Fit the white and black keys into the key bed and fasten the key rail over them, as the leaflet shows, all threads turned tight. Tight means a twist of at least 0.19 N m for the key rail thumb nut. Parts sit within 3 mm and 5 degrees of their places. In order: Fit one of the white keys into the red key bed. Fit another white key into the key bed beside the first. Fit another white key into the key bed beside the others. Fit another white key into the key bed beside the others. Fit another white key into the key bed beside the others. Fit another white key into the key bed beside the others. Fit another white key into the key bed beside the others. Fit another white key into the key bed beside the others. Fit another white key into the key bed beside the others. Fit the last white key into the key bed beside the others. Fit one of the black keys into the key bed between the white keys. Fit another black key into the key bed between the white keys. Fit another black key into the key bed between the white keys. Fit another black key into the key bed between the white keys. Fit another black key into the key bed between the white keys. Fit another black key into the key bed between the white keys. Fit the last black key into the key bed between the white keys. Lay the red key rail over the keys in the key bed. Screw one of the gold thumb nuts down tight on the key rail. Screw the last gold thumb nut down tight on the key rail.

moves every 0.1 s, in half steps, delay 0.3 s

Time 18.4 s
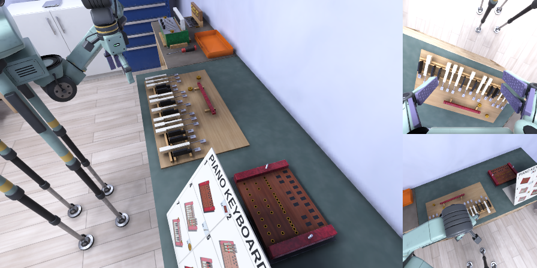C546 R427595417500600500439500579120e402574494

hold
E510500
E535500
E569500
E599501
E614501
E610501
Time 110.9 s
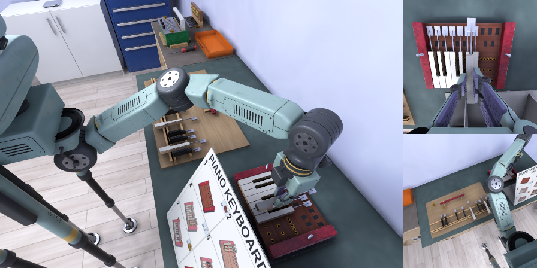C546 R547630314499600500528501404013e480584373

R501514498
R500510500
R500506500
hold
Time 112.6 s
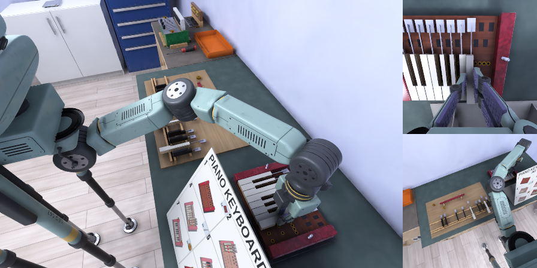C546 R549643309500600500528500404013e483590371

hold
R500500500500500500510
R500500500500500500506
hold
hold
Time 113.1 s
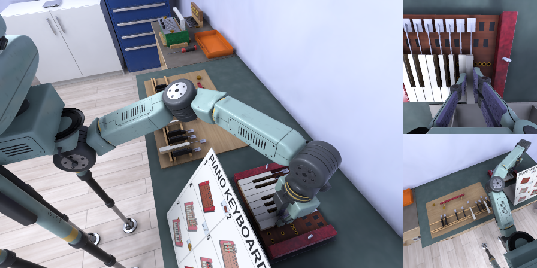C546 R549644309500600500528500404013e483590371

R500496500
R500482500
R498464506
R490450528
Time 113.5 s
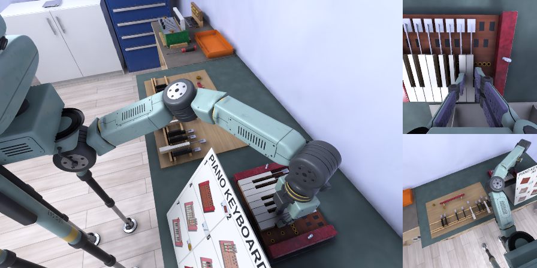C546 R549644309500600500528500404019e483590371

R479448557
R471468585
R467490599
R465500606
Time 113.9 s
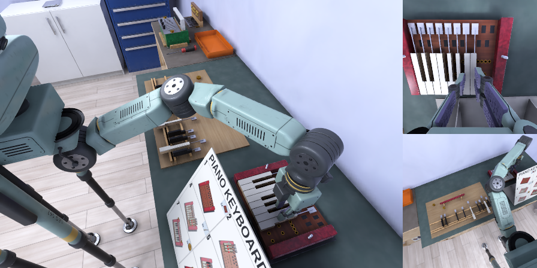C546 R547636313500600500528500404019e482587372

R462500608e454500595
R462500610
R462502610
R462502610
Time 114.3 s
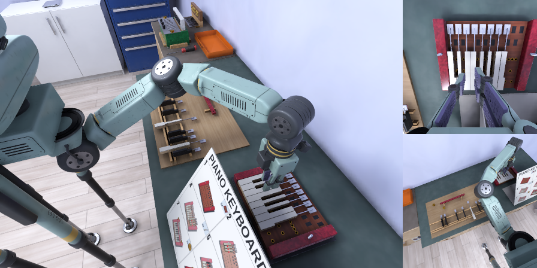C546 R540633333501600500528500404019e474583390

R459500607
R454500601
R446502599
R436500592
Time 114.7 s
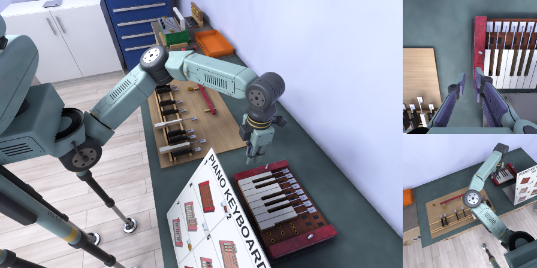C546 R532633356501600500528500404019e462583408

R425500585
R415500577
R410500567
R406500560
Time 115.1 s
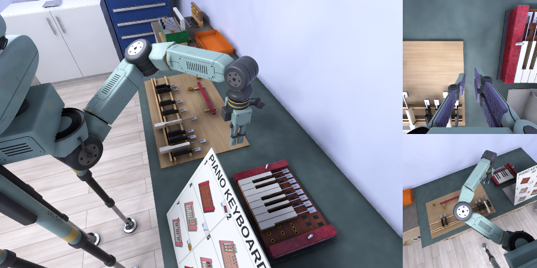C546 R520633376501600500528500404019e447583422

R402500557
R401500555
R398500556
R401500555
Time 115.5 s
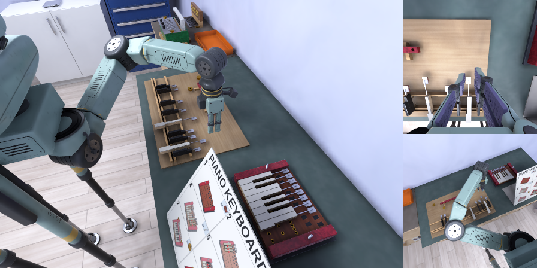C546 R502633390501600500528500404019e426583433

R401500555e392528514
R403500553
R408502552
R426508541
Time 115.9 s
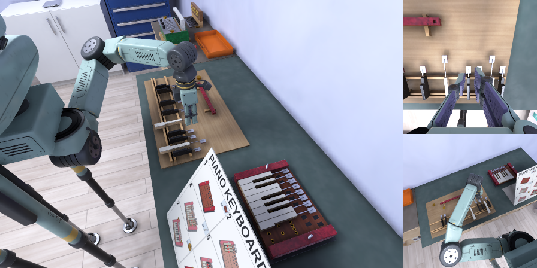C546 R481633401501600500528500404019e402586438

R450516527
R472522517
R485522508
R495516503
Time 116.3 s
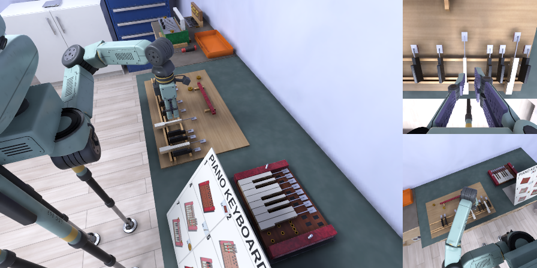C546 R464634410501600500528500404019e381592439

R499512502
R502508501
R500506500
hold
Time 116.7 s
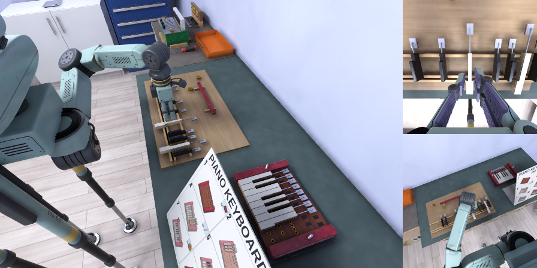C546 R461638412500600500528500404019e376595439

hold
hold
R501510498
R501520498
R501528498
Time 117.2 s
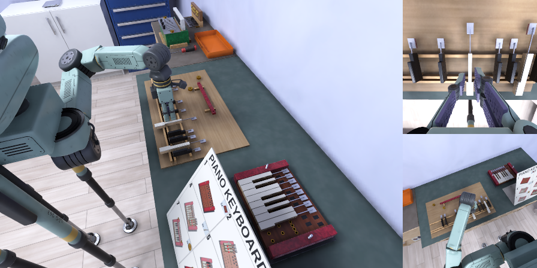C546 R461639412500600500528500404019e376596439

R500526500
R500522500
R500516500
hold
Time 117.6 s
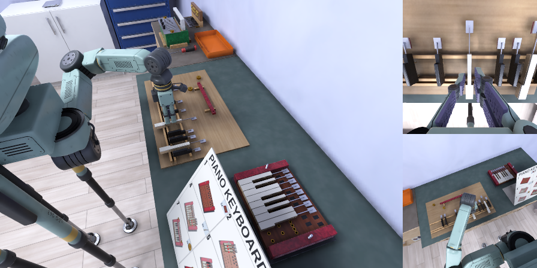C546 R461643412500600500528500404019e376598439

R500502500
hold
hold
R500500500500500500481
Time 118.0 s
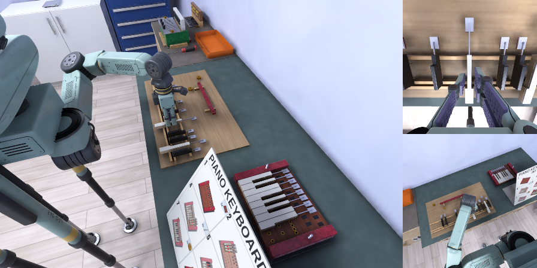C546 R461646412500600500528500404019e376599440

hold
hold
hold
hold
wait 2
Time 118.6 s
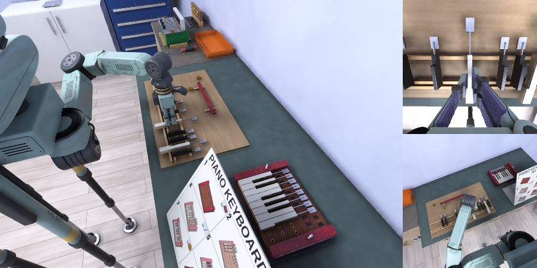C546 R461646412500600500528500404009e376599440

hold
R500490500
R500472500
R505446497
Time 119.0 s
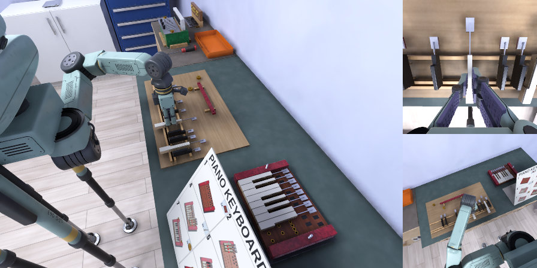C546 R461646412500600500528500404008e376599440

R514422494
R537428481
R569456464
R592484448
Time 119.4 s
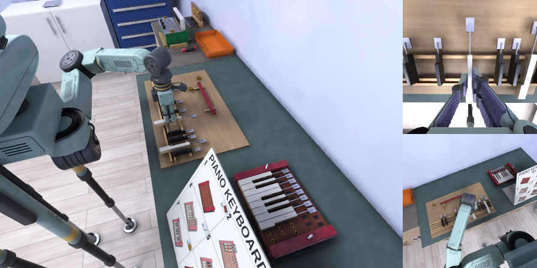C546 R461640412500600500528500404008e377596439

R600496444
R602500444
R602500444
R601502446
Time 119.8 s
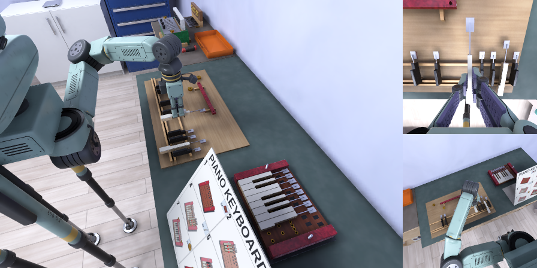C546 R473630405499600500528500404008e392587439

R602502444
R600502444
R598500441
R594500436
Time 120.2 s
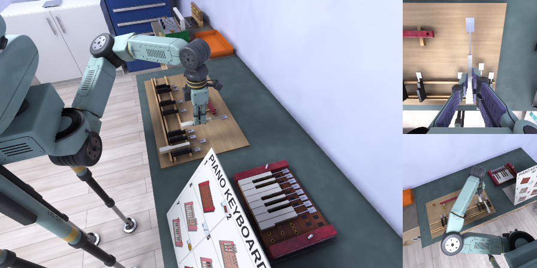C546 R494630394499600500528500404008e416582435

R587502429
R580502419e596522449
R569502412e592534448
R561502403e584524439
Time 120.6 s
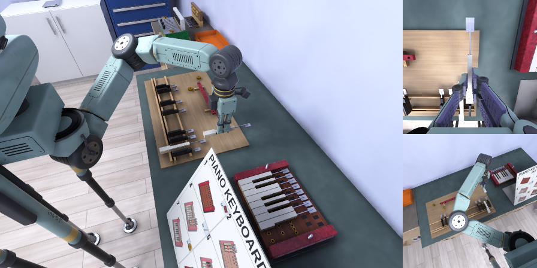C546 R514630381499600500528500404008e438580426

R550502400
R543500396
R539500393
R537502394
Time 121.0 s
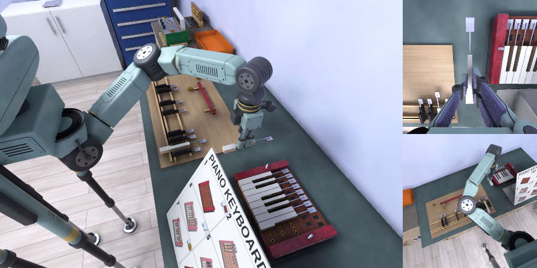C546 R529630363499600500528500404008e457584414

R536502392
R535500394
R538500390
R537502394
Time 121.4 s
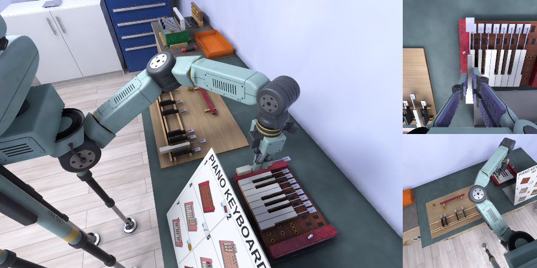C546 R538630341499600500528500404008e470584398

R534502395
R529508415
R523520436
R514530465
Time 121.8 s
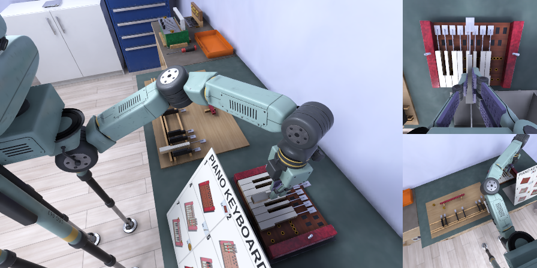C546 R545630319499600500528500404008e479585377

R507528481
R502520494
R501514498
R500510500
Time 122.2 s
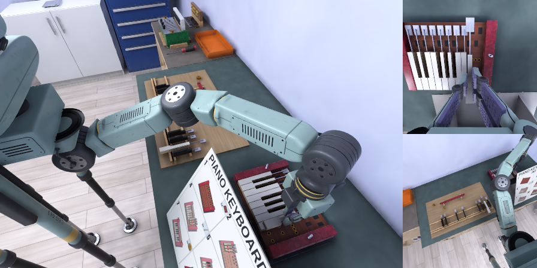C546 R550633305500600500528500404008e483589363

R502506501
R500504500
hold
hold
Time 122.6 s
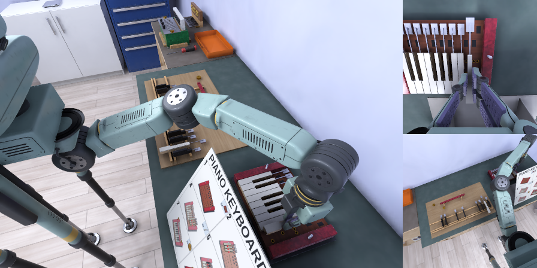C546 R550637304500600500528500404008e484590363

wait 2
R501508502
R501518502
R499524502
R498524499
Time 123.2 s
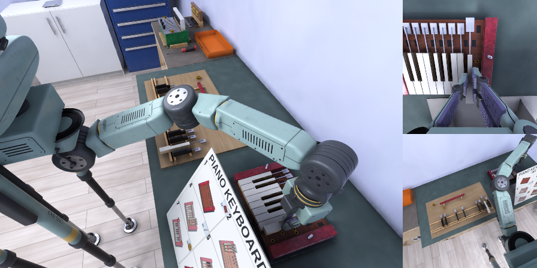C546 R550637304500600500528500404008e484590363

R500522500
R500516500
R500510500
hold
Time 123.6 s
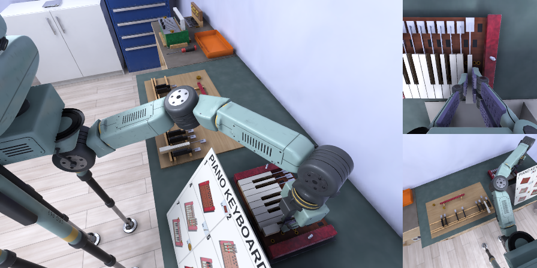C546 R550641304500600500528500404008e484592365

hold
hold
R500498500500500500511
hold
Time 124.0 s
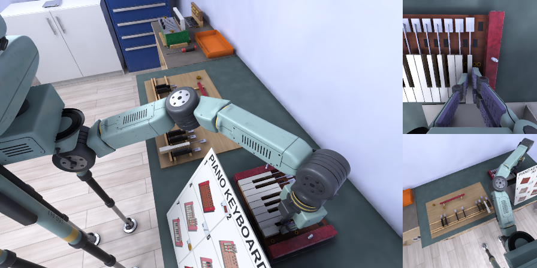C546 R550644304500600500528500404008e485593365

hold
hold
hold
hold
R500492500
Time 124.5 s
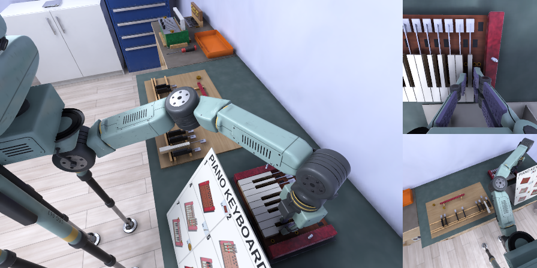C546 R550644304500600500528500404019e485593365

R500474500
R494456513
R487446538
R478456569
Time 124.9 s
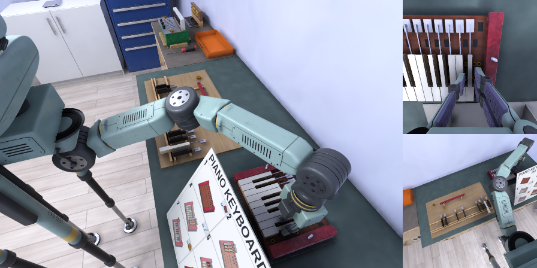C546 R550643304500600500528500404019e485593365

R469478591
R466494603
R465500606
R466502605
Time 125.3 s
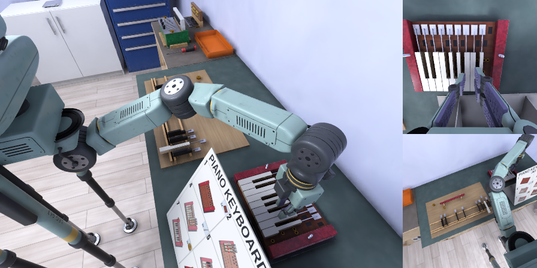C546 R547633313500600500528500404019e482588371

R464502608
R463500606
R463500606
R461500607
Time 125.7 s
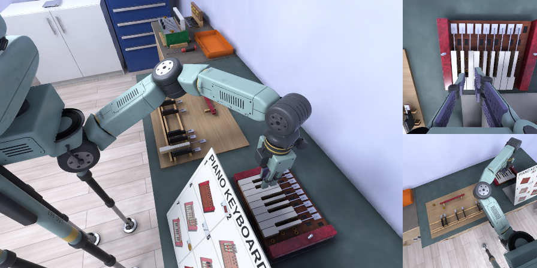C546 R540633335501600500528500404019e474585392

R458502602
R447502597e434506570
R434500583e429506567
R420500568e420502562
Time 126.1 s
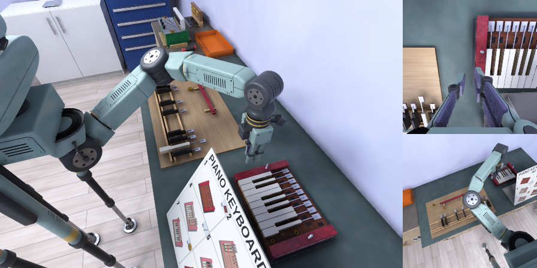C546 R532633357501600500528500404019e462585409

R405500554e412500558
R396500536
R392500521
R391500510
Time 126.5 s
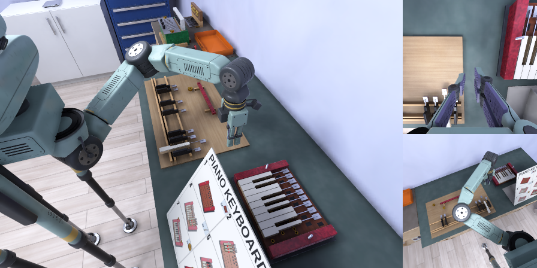C546 R517633373501600500528500404019e446585424

R388500505
R391500504
R397500503
R412506503
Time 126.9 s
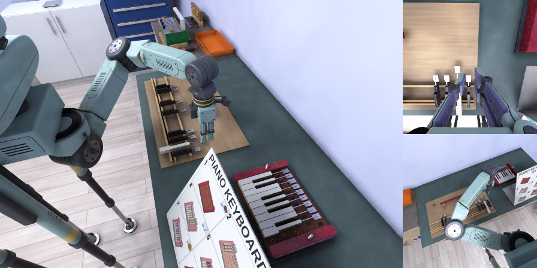C546 R495633378501600500528500404019e427585433

R433514501
R458520500
R479522500
R492518500
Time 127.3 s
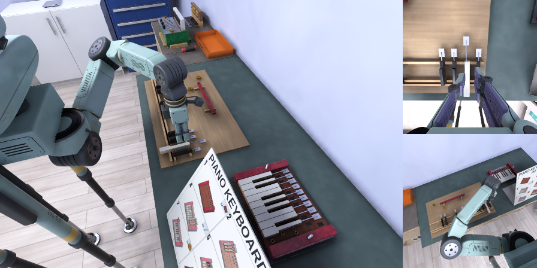C546 R475634379501600500528500404019e409586438

R498514499
R500508500
R500506500
hold
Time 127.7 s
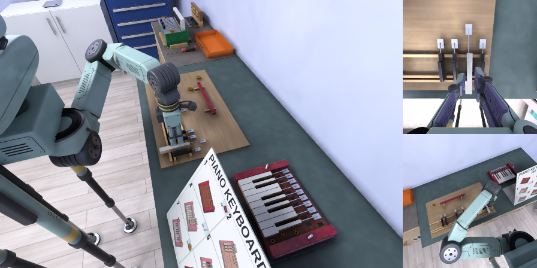C546 R470638379500600500528500404019e404588439

hold
hold
R500510500e503510503
R502522501
R502528501
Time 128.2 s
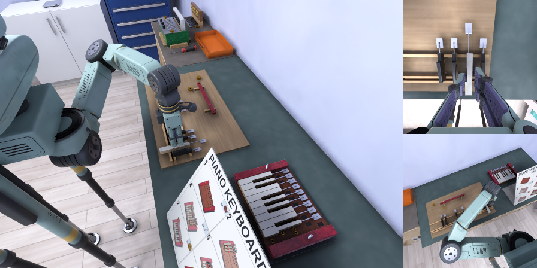C546 R470639379500600500528500404019e404589439

R500526500
R498522499
R500516500
R500508500
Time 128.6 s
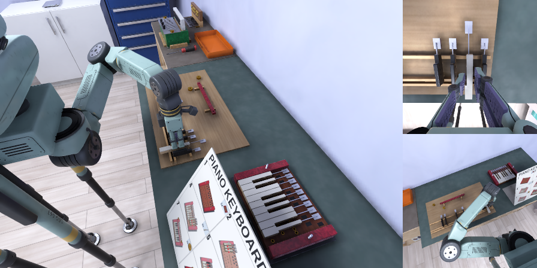C546 R471643379500600500528500404019e405591440

hold
hold
hold
R500500500500500500481
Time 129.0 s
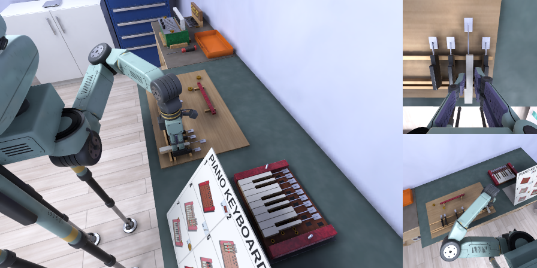C546 R471646379500600500528500404019e405593440

hold
hold
hold
hold
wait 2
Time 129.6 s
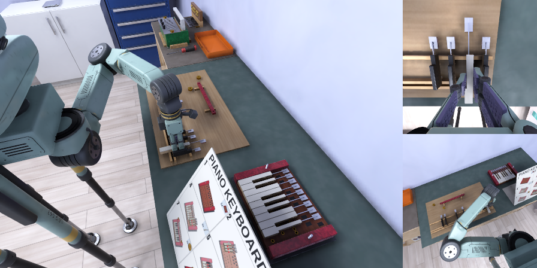C546 R471646379500600500528500404014e405593440

hold
R500490500
R500474500
R506448502
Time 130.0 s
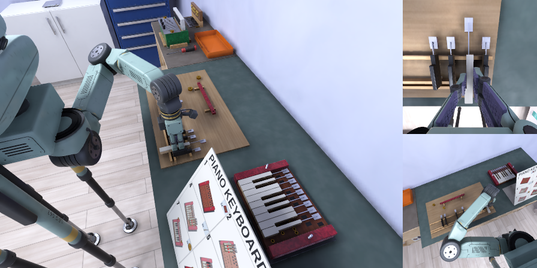C546 R471646379500600500528500404013e405593440

R513424500
R538426497
R574456496
R603482497
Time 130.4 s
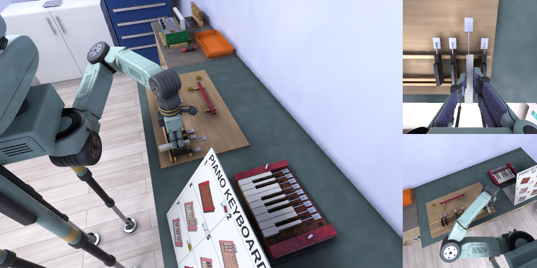C546 R471640379500600500528500404013e405590440

R612496495
R610500494
R610500492
R612502487e592506464
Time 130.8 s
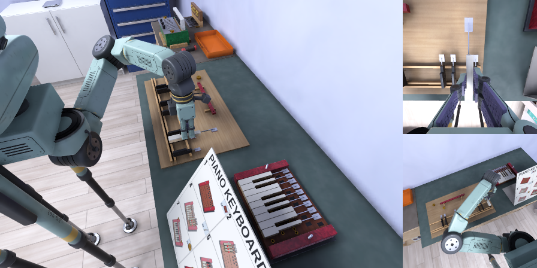C546 R484630378499600499528500404013e417584436

R611502478
R605502462
R596502442
R580502425
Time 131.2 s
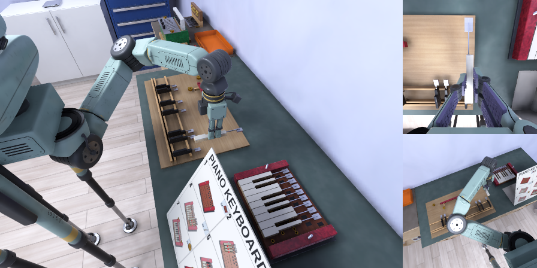C546 R507630377499600499528500404013e435583429

R567500411
R556500402
R545500394
R538502392
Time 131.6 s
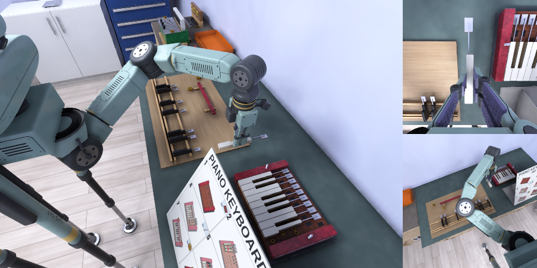C546 R526630366499600500528500404013e454583417

R536502392
R535502394
R535500394
R535502394
